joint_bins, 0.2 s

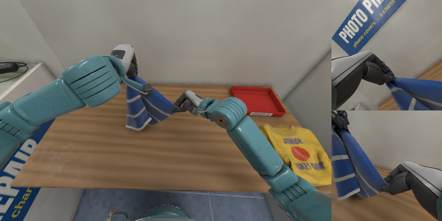R joints 27 22 -32 120 25 -65 57, 490 -39 172, 12 62 -77, 99 -1 14, 0, tips 15 40 125, 22 50 126, 3 47 124. L joints 69 31 -60 132 9 -102 66, 513 106 331, 54 0 -84, -84 0 -54, 0, tips 16 -38 125, 21 -53 126, 6 -49 125. Torso joints 329. Base. Head 0 50. Camera 138 0 580, 64 0 -77, 0 -100 0

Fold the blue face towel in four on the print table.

141 134 126 145 116 99 127 0 128 128 128 128 128 128 128 128 128 127 130 130 129 132 127 128 0 128 128 128 128 128 128 128 128 128 128 128 128 128 128 128
